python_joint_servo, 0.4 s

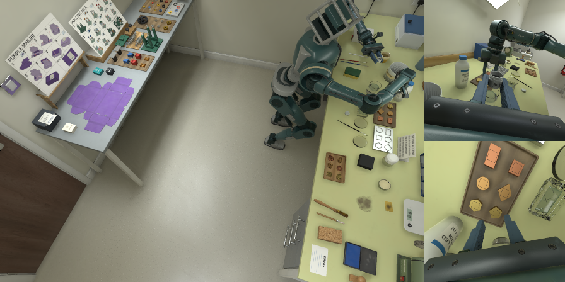R joints 99 28 -96 87 -82 89 -66, 502 -110 872, 1 -1 -100, -81 -58 0, 40. L joints 88 75 -99 135 -137 -6 -142, 401 86 975, 43 -90 -6, -90 -43 0, 24. Torso joints 264. Base. Camera -112 -1313 2184, -22 42 -88, 94 32 -8
right.servo_j([1.731, 0.485, -1.668, 1.525, -1.438, 1.559, -1.158])
right.gripper.move(0.040)
left.servo_j([1.530, 1.304, -1.736, 2.357, -2.395, -0.100, -2.478])
left.gripper.move(0.024)
torso.move(0.264)
base.move(0.000, 0.000, 0.000)

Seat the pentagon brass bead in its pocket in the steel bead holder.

right.servo_j([1.727, 0.489, -1.685, 1.535, -1.442, 1.537, -1.155])
left.servo_j([1.528, 1.304, -1.736, 2.356, -2.395, -0.101, -2.479])
left.gripper.move(0.000)
